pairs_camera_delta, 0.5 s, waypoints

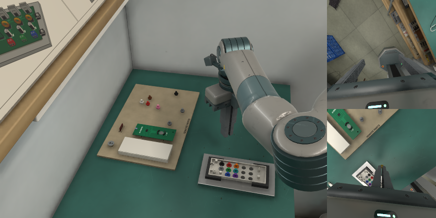R 180 62 1001, 5 75 66, 89 -33 30, 5. L 612 223 405, 5 75 65, -76 -40 52, 128. Base. Camera 785, -5 -76 -65

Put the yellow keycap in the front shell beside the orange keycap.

R: position x=+41 y=+66 z=-65 rotation rx=-0.2 ry=+0.0 rz=+0.0 grip=-5 | L: position x=+1 y=+0 z=+0 rotation rx=+0.0 ry=-0.1 rz=+0.1 | base forward=+0 left=+0 turn_left=+0.0
